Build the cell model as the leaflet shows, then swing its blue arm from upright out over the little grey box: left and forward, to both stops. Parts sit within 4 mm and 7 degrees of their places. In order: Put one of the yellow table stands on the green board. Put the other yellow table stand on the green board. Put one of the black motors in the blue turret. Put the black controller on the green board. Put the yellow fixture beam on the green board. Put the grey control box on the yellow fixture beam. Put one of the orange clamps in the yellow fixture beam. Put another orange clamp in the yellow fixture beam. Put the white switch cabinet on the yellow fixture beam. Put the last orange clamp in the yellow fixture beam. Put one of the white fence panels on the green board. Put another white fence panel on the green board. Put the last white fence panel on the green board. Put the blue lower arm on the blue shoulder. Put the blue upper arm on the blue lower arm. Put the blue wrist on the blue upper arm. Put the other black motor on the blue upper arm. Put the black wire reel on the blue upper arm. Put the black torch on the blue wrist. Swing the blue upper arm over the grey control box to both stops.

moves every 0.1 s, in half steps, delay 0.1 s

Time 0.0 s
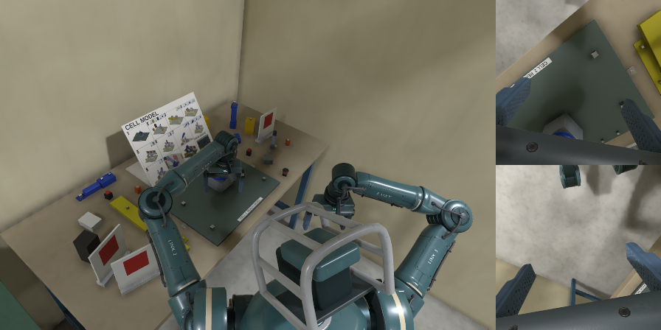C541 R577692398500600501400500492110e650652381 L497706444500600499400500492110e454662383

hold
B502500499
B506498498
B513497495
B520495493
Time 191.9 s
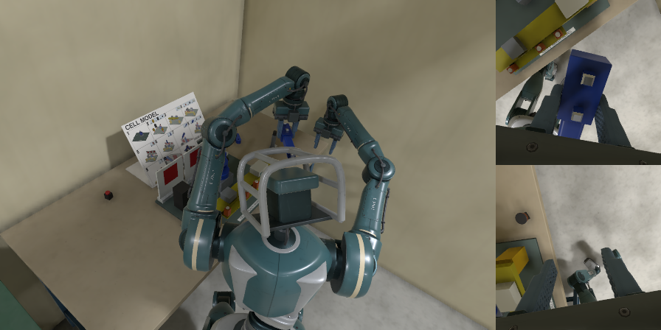C541 R593693502500600500587500451055e621661432 L547660471500600499599500514038e492629426

B536474580
B538473583
B538472584
B538472584
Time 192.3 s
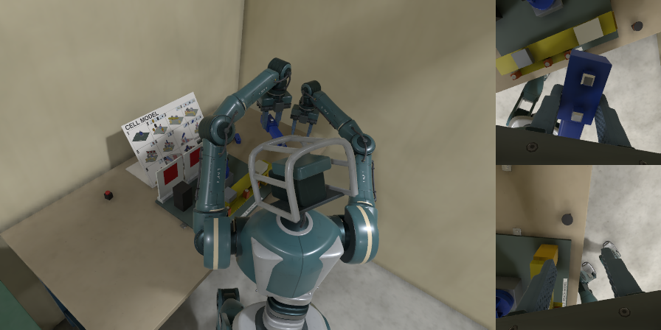C541 R571693525500600500596500473055e615661464 L533660485501600499593500537038e490629428

B538473583
B537474582
B536475579
B533475574
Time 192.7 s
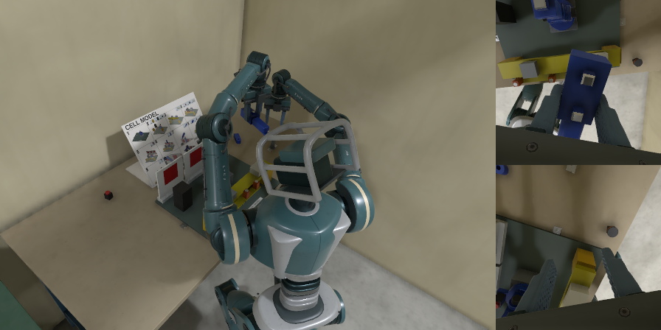C541 R543693544500600500600500497055e600661494 L516660495501600500581500558038e488629429

B531477569
B528479563
B525481556
B521483548
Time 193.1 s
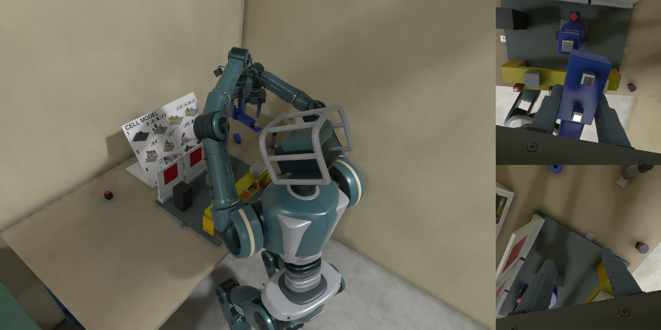C541 R517693553500600500599500517055e583661517 L501660500501600500568500573038e486629430

B518486540
B514489531
B509493522
B505496512
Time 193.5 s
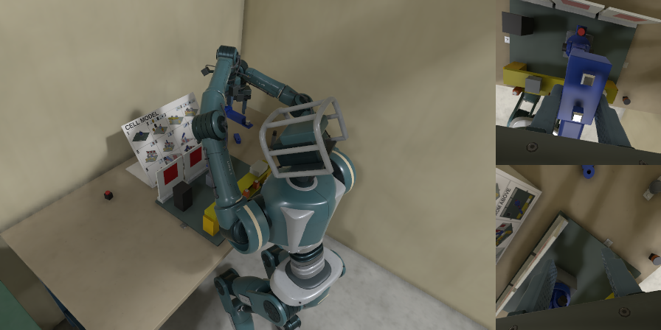C541 R503693556500600500596500527055e570661529 L492660502501600500560500580038e485629431

hold
hold
L500500500
hold
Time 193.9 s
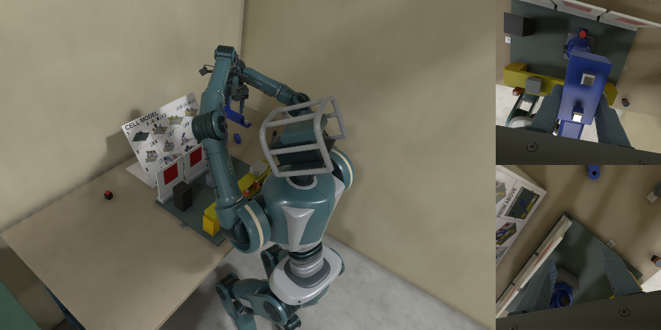C541 R501693556500600500596500529055e568661530 L491660502501600500559500581038e485629431

hold
hold
L498512500
L498526502
L496538502
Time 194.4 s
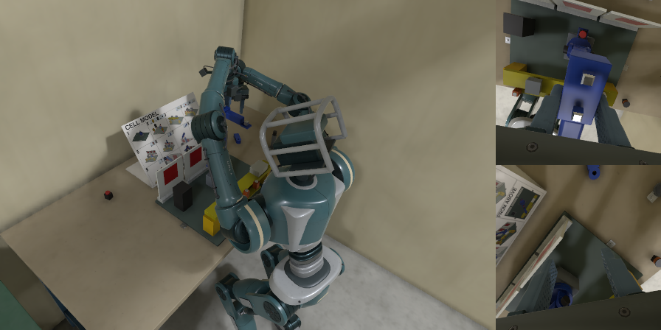C541 R501693556500600500596500529055e568661530 L491661502501600500559500581038e485629431

L496540502
L496536502
L498526500500502500500
L500514500
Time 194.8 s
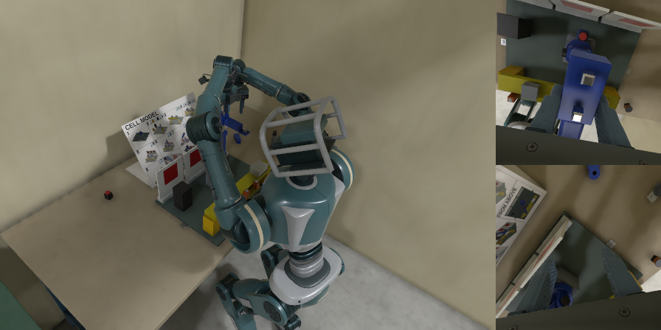C541 R501693556500600500596500529055e568661530 L490669503501600500559500581038e481629429

hold
hold
hold
L502502500
L502506500498498498500
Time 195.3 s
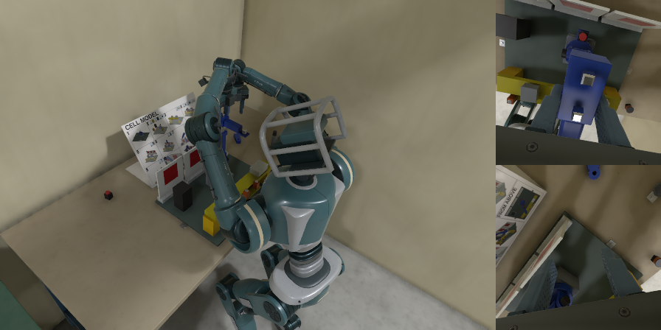C541 R501693556500600500596500529055e568661530 L490670503501600500559500581038e481630429

L502510500
L500512500
L500510500
L500510500
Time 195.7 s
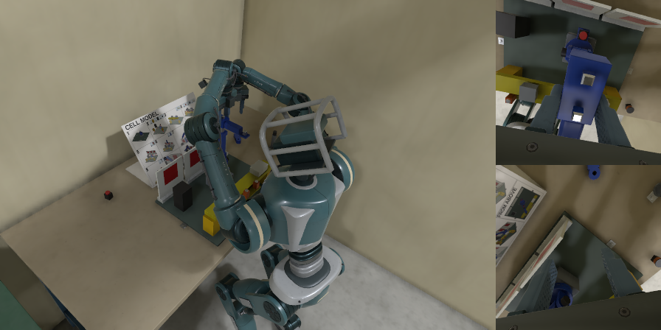C541 R501693556500600500596500529055e568661530 L490673503502600499559500581038e480630429

L500510500
L500510500
L500510500
L500510500
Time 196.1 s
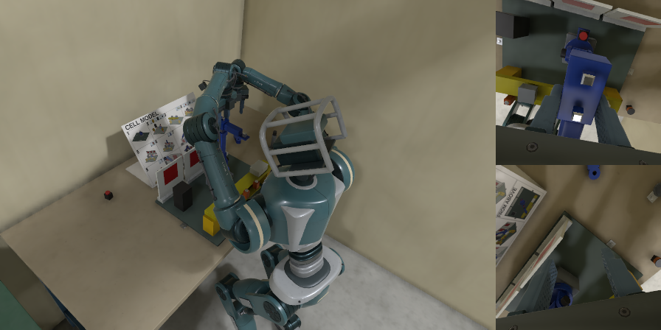C541 R501693556500600500596500529055e568661530 L490675503501600499559500581038e479630429

L500510500
L500510500
L500510500
L500510500
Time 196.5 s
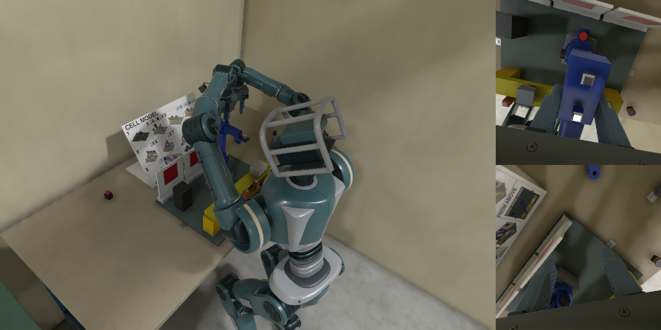C541 R501693556500600500596500529055e568661530 L490677503501600499559500581038e479631429

L500510500
L500510500
L500510500
L500510500
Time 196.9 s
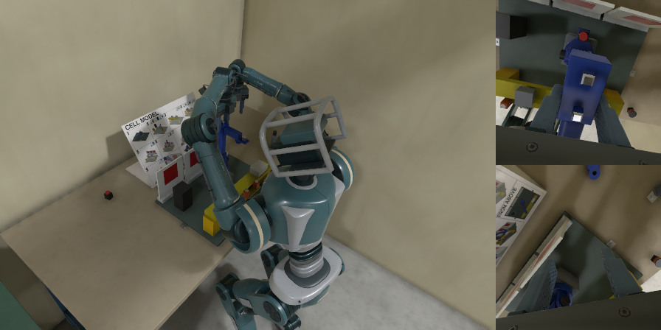C541 R501693556500600500596500529055e568661530 L490679503502600499559500581038e478631429

L500508500
hold
L500500500
hold
hold
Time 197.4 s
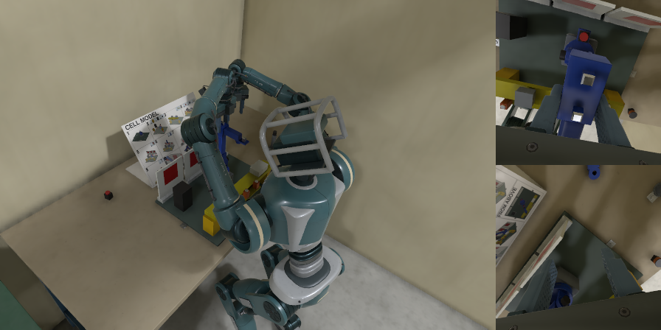C541 R501693556500600500596500529055e568661530 L490680503501600499559500581038e478631429

hold
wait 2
R502516512502500500500 L500500500500500500520
R503536528504500502500
R507560546506500502500
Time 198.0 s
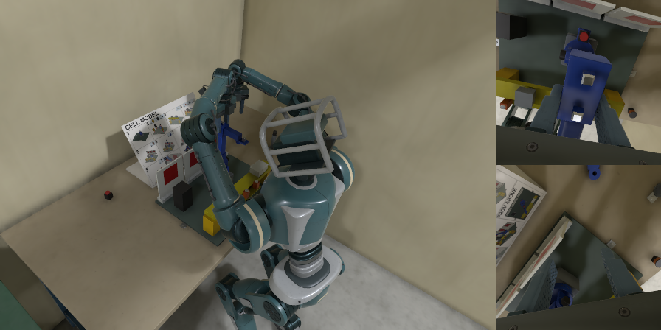C541 R501693557500600501596500529055e568662531 L490680502501600499559500581039e478631429

R511576558510500502500 L500496502
R511586564514500504500 L500478500
R510586566516500506500 L500460500
R510586566518500506500 L494440500500498500500
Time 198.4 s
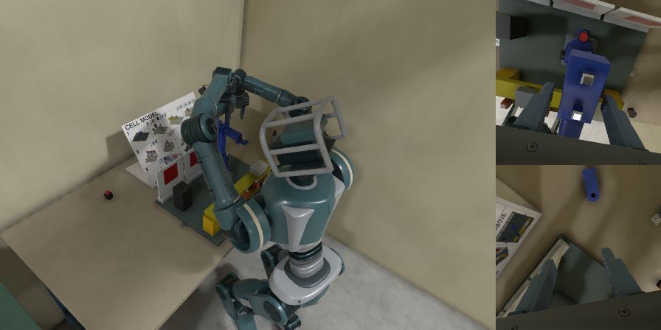C541 R502706567498600506596500529055e572669535 L490679503501600499559500581058e478631429

R510586568518500504500 L482432502500494500500
R510586568518500504500 L452442505500490500500
R508584566516500506500 L422464506500486500500
R509580562514502504500 L406494508500482502500
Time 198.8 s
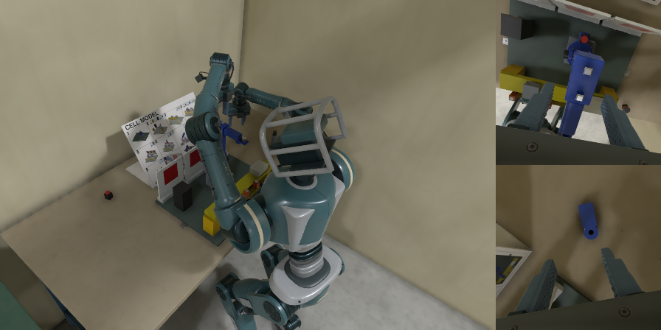C541 R504724581494598518596500528055e575678538 L488666503501600499556500583058e481631431

R509572556510502504500 L408520508500480502500
R505556542508500502500 L428554504500480502500
R505538528 L452578503500482502500
R502518512 L474578501500486502500e472506483
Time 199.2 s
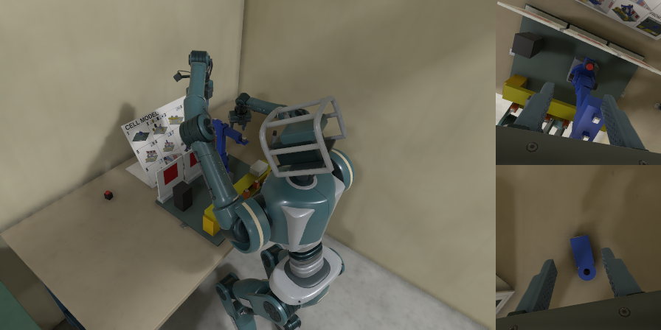C541 R506742595491596527596501528055e575686539 L468669504501600499543500590058e475635433

R502504506502500502500 L488562500500492500500e484502488
R500500500 L498534500500496500500e492502492
L500512500
hold
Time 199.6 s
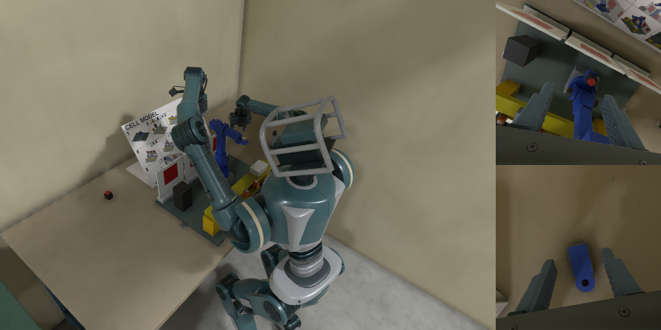C541 R506744596491595528596501528055e574687539 L464682504500600499537501593058e470637430

hold
R500516500
R500534502
R500544500
R500540500
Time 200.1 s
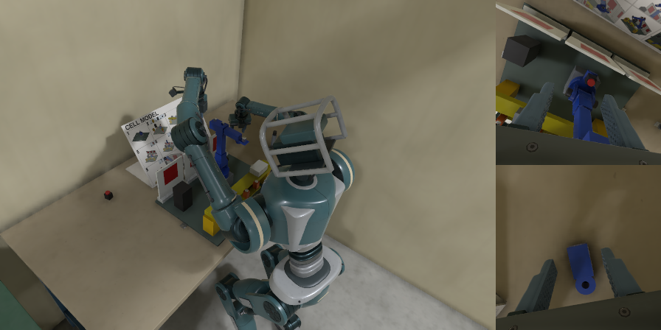C541 R506747596490595528596501528055e574689539 L464682504500600499537501593058e470637430

R500532500
R500522500
R498512500
hold
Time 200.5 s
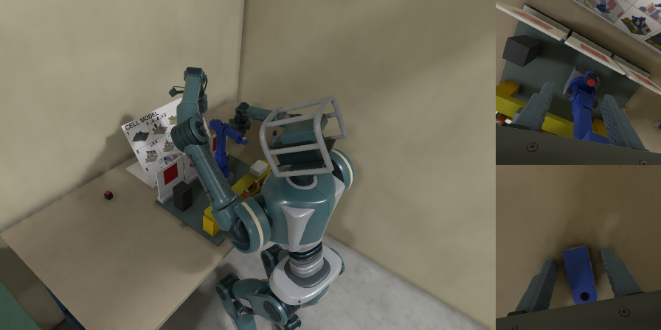C541 R506754596491595528596501528055e574692539 L464682504500600499537501593058e470637430

R500500500
hold
R500498500500500498469
hold
R500500500500500500500
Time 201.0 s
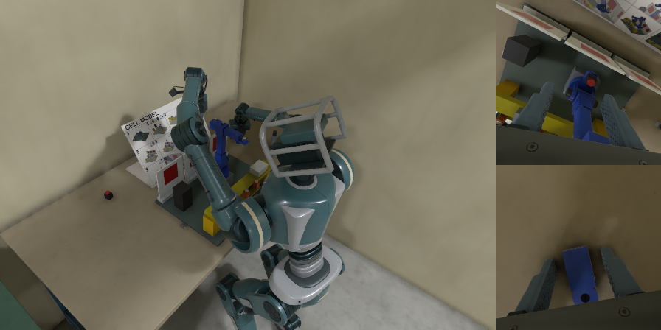C541 R506755596491595528596501528054e573693539 L464682504500600499537501593058e470637430

hold
hold
hold
R500496500
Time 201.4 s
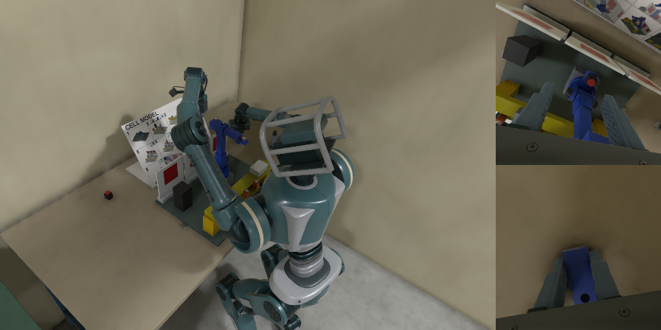C541 R506755596491595528596501528028e573693539 L464682504500600499537501593058e470637430

R500478498500500500495
R500456494500498500500
R506430482500496500500
R513412468500494500500
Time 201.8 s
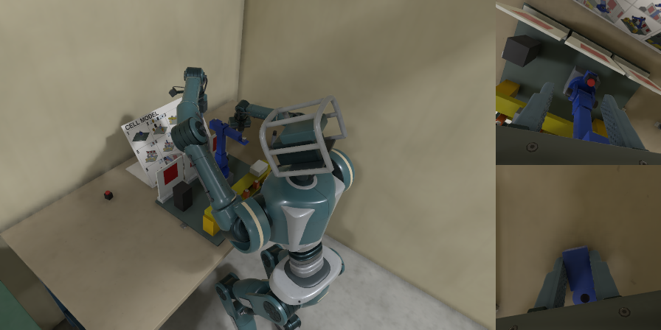C541 R506748595491595528596501529028e574690539 L464682504500600499537501593058e470637430

R517404456500492500500
R519404448498490500500
R519406444498488500500e550444499
R521408442498488498500
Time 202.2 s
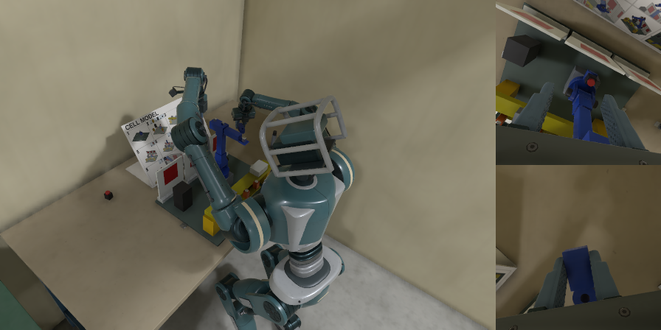C541 R510729586489595528594501535028e585680541 L464682504500600499537501593058e470637430

R521408440498488498500
R519408440498486500500
R519408440498486500500
R521408440498484498500
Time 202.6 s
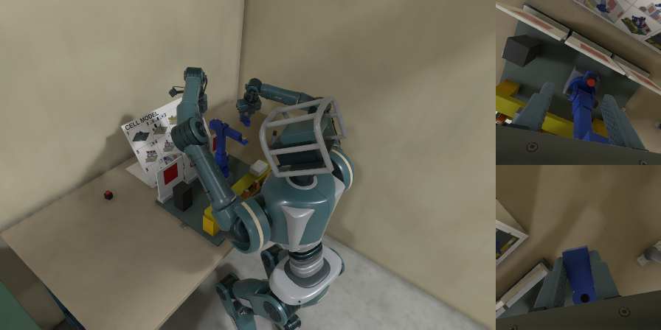C541 R515709574486595527590501544028e594670540 L464682504500600499537501593058e470637430

R521406440500484498500
R519408440500484500500
R519408440498484500500
R517410438498484500500
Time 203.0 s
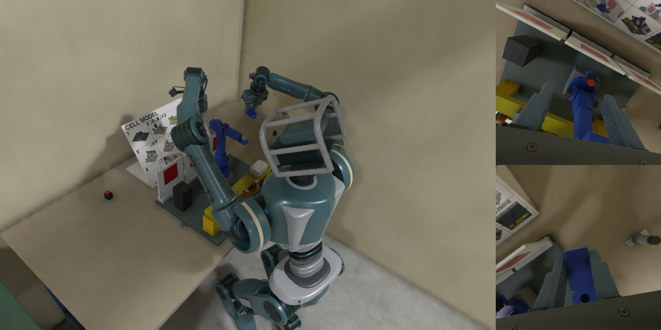C541 R519690561483595526584500554028e599662538 L464682504500600499537501593058e470637430

R516414432500484500500
R512418426500484498500e505458478
R508424418500484498500e499456476
R502432412498484500500e499452470
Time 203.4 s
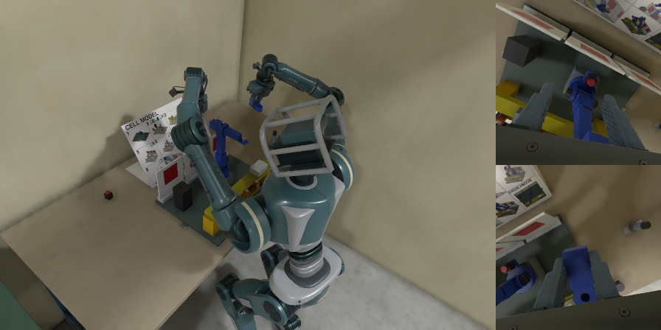C541 R522674549481595524578500562028e601654534 L464682504500600499537501593058e470637430

R496444406498484500500e499450466
R492454402500486500500
R486468396500486500500
R480480394498486500500
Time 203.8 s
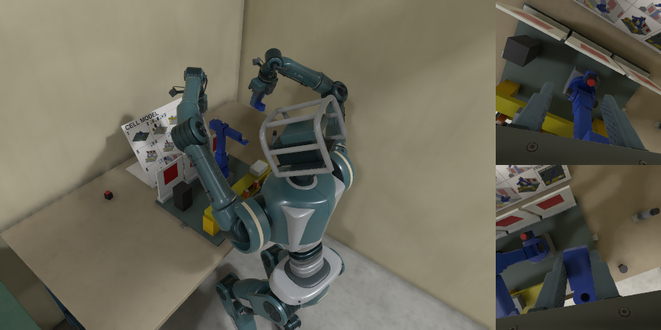C541 R522661526479595522570500571028e600644527 L464682504500600499537501593058e470637430

R476490393498488500500
R472496393500488500500
R473502391500488500500
R472508393498490500500
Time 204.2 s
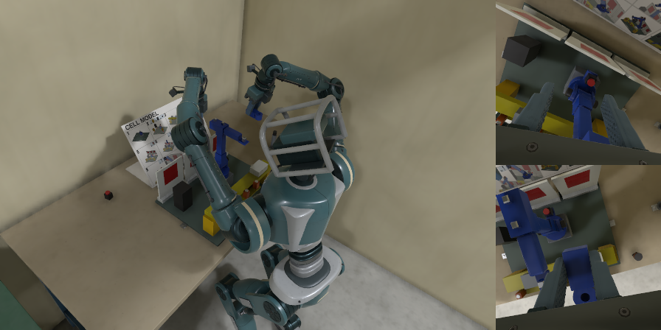C541 R517660504477595520563499577028e594638522 L464682504500600499537501593058e470637430

R476522407498492500500e467478471
R482534428500494500500
R489538458500496500500
R496536484
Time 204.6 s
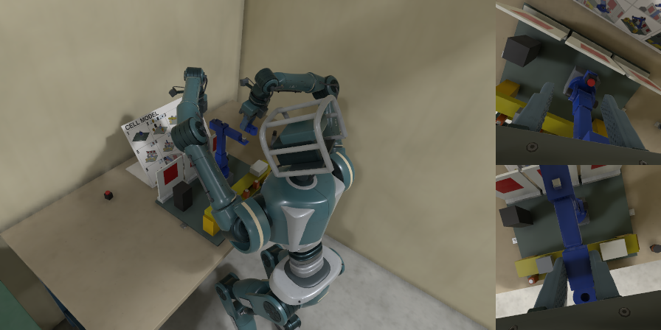C541 R513665486477595519559499581028e587634516 L464682504500600499537501593058e470637430

R500524500
hold
R500500500
hold
hold
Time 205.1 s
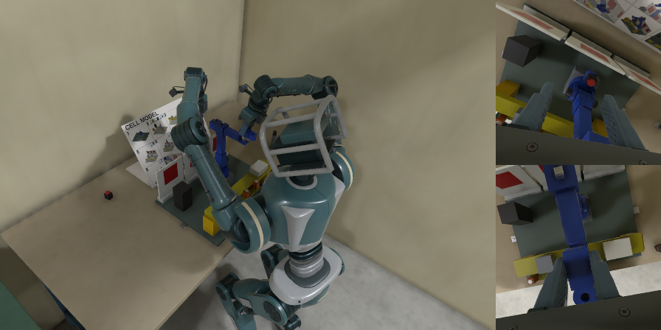C541 R513669485476596518559499581028e586635517 L464682504500600499537501593058e470637430

R500504500498498500500
R502508500
R502510500498500498500
R502508498
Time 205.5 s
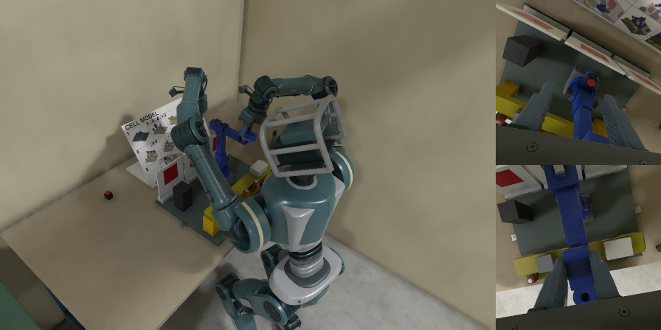C541 R513670485476596517558500581028e586635518 L464682504500600499537501593058e470637430

R502508498
R502510500
R500510500
R498510500
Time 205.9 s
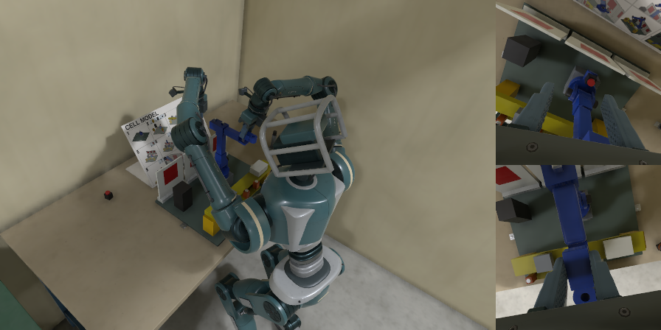C541 R513672485477596517558500581028e586636518 L464682504500600499537501593058e470637430

R500510500
R500512500
R500512500
R500512500
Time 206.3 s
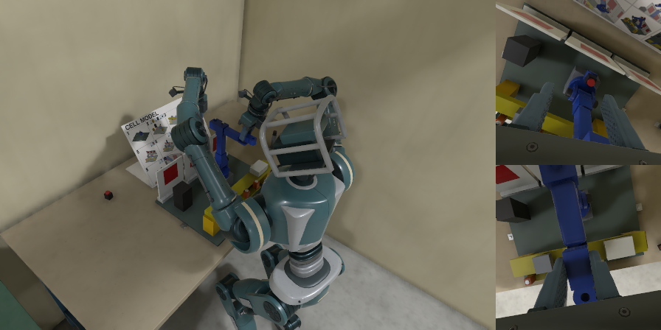C541 R513674485477596517558500581028e586636519 L464682504500600499537501593058e470637430

R500510500
R500510500
R500510500
R500508500
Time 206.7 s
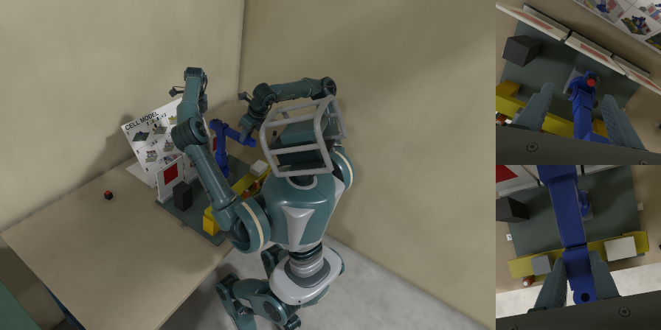C541 R513676485477596517558500581028e585637520 L464682504500600499537501593058e470637430

hold
hold
hold
R500500500500500500525 L482512494502500502492
L462526487e470512483
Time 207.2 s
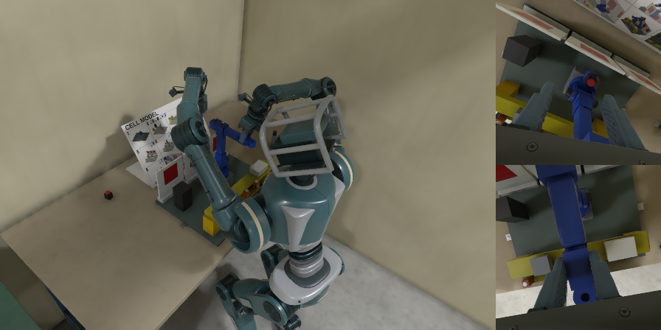C541 R513677485477596517558500581028e585637520 L464682504500600499537501593058e470637430

L438542479502500502500e453524475
R498494500 L425552474502500504500e447528471
R500478500 L415556472502500508500e443534467
R504462504498498500500 L413558470504500508500e445536465
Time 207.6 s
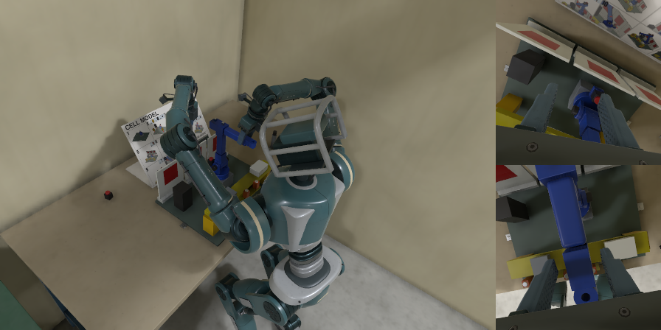C541 R513677485477596517558500581053e585637520 L453690500498600500537500593050e462641425

R513456526498496498500 L411560470504500508500e445544465
R525458553498496498500 L411560470504500510500e453542465
R536470579498494496500 L411560472504502510500
R544488593496492494500 L411558472504502510500e465538469
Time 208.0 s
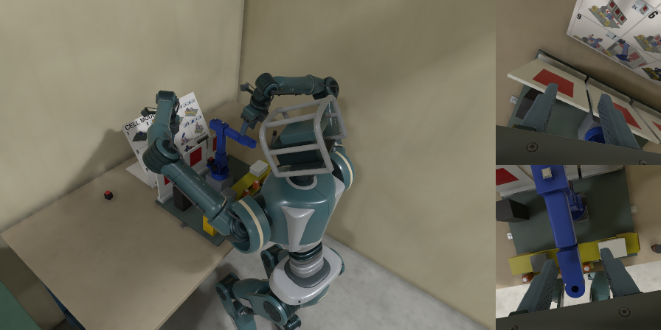C541 R515668490478596515557500582053e589637521 L434703494492600503537501593050e451649418

R550506595496492492500 L411558472504500510500e463546469
R556522589496490492500 L411558470504500510500e469542471
R562542577496490492500 L411560470504500510500
R565560564496488492500 L411558470506500510500
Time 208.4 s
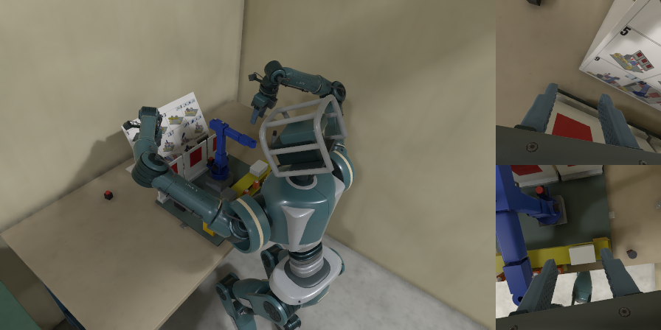C541 R526669509481598511551500586053e600646529 L415715487485599505538501593050e443658412

R565574550496488492500 L411558470506500510500e472550479
R563582537496488490500 L409558470504500510500
R561588527496488490500 L411560470504500508500
R562592519496488490500e562552505 L413558472504500508500
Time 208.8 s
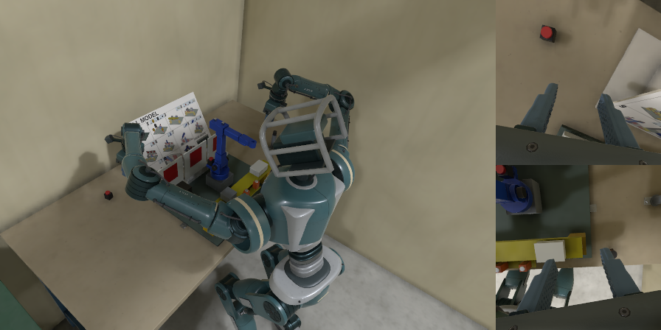C541 R539683521486599506544500590053e614658535 L396728481478597508538501593050e438667408

R562592513496488490500 L417554472504500508500
R560592511496490490500 L427550474
R558594511496490492500 L442538481502500504500
R558594511496490492500 L462526489
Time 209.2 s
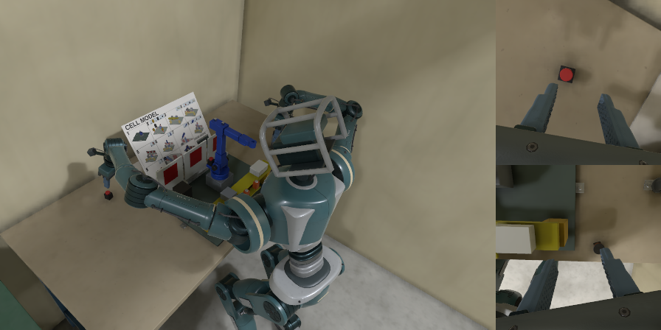C541 R552703525493600503536500593053e627670535 L379739475474596510538500593050e436676408

R560592511498492492500 L482510496
R556590511498492494500 L494504498500500502500
R548576509498494496500
R536558507500496496500
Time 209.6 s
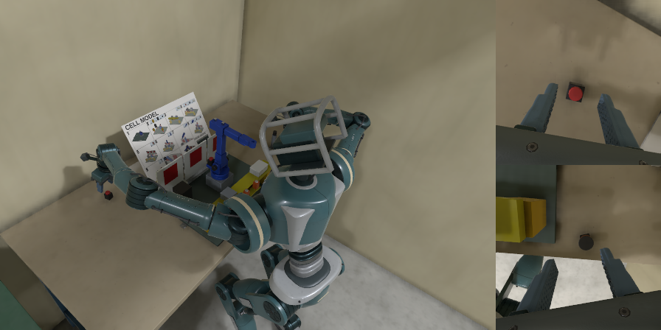C541 R564723527498600501530500595053e639681532 L374743473473596511538501593050e436679409

R520530504500498498500
R506510500
R500500500
hold
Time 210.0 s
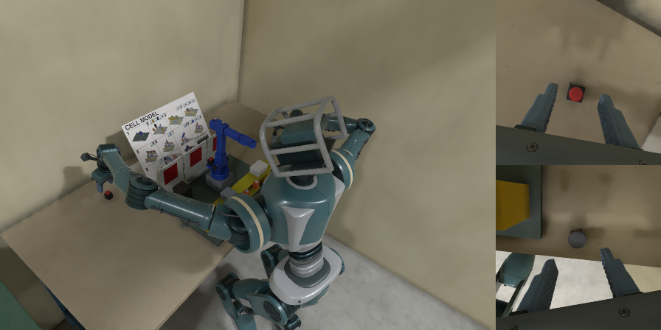C541 R568730528499600500528500596053e644685529 L374743473472596511538501593050e436679409

L500502500
L502520500500504498500
L502542500500506498500
L502554500
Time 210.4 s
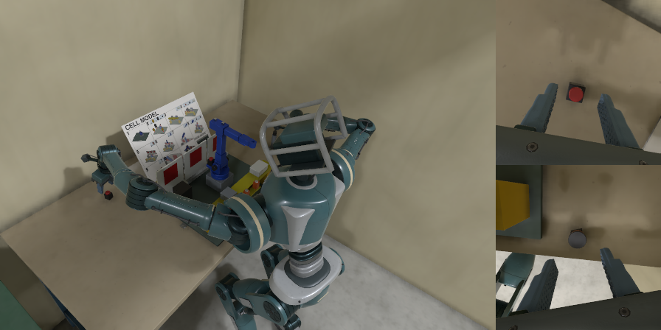C541 R569730528499600500528500596053e644685529 L374746473473596511540501592050e436680409

L500552500
L500542500
L500530500
L502516500
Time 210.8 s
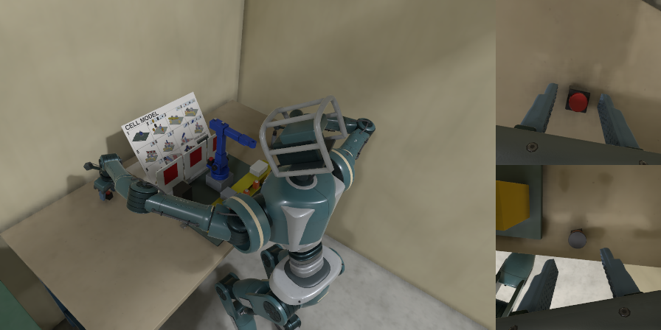C541 R568730528499600500528500596053e644685529 L374755473473596511540500591050e435684410

hold
hold
hold
L500500500500500500470
hold
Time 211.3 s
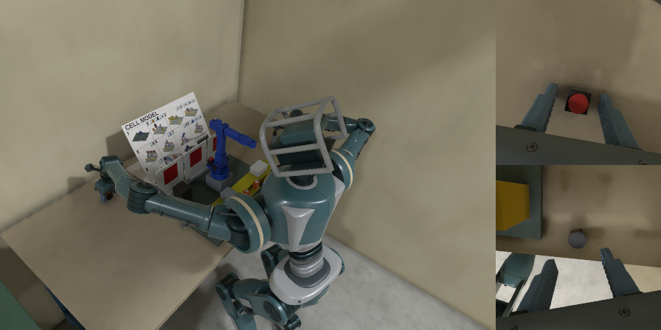C541 R568730528499600500528500596053e644685529 L374757473473596511540500591050e435685410

hold
hold
hold
hold
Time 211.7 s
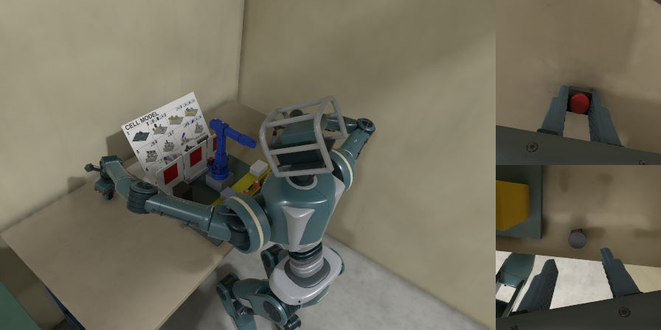C541 R568730528499600500528500596053e644685529 L374757473473596511540501591024e435685410

L500488500
L502466500500502500495
L512440504
L528420509
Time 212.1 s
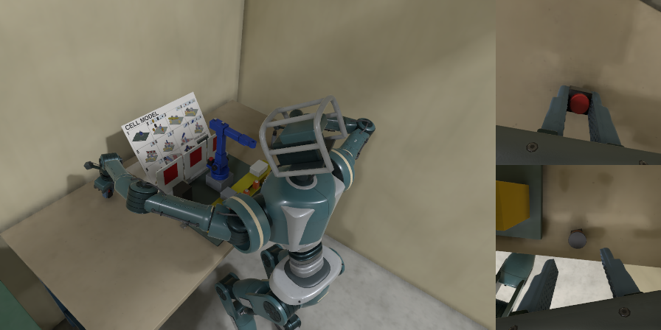C541 R568730528499600500528500596053e644685529 L375752473473596512541500591024e435684410

L548412515498502500500
L562412517498504500500e508442480
L572418522500504500500e510444482
L577424524500504500500e512450484
